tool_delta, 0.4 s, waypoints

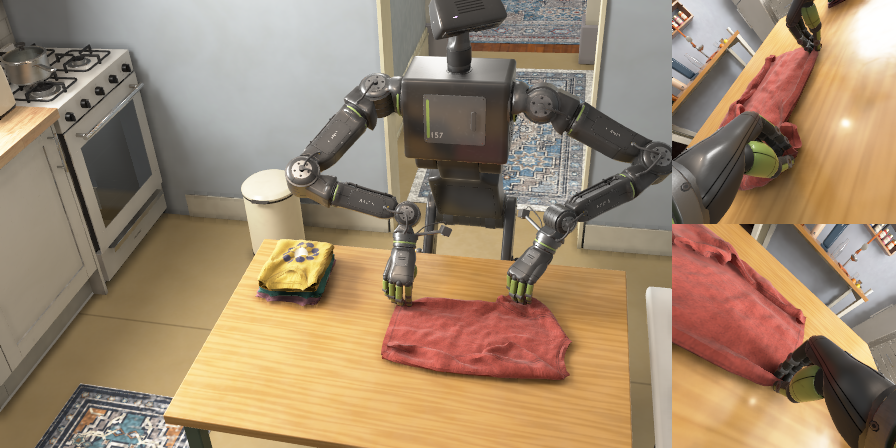R 64 1335 1575, -1 100 -5, -28 -5 -96, 1, tips 15 36 126, 21 52 126, 4 52 126, -12 51 122, -28 52 109. L 350 1334 1567, -5 100 -1, 81 5 59, 2, tips 15 -39 125, 21 -56 126, 4 -55 126, -13 -55 122, -28 -57 109. Base. Camera 1352, -5 56 82, 100 9 0

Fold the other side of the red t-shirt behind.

R499500502500500500499t503531487i498484493m501491496r500497500l500497500 L500499500500500500498t500493499i500509499m500509499r500508500l500508500 B500500500
